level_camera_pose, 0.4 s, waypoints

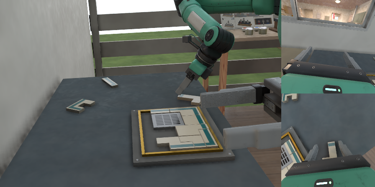R 133 365 981, -51 83 24, 42 0 91, 71. L 88 158 320, -100 7 -1, -1 7 100, 110. Base. Camera 414, -2 36 93, 100 5 0
R533591495449583524542500591071 L522540330400507499499507600110 B500500500

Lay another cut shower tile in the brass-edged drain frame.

R534594498450583524544500590071
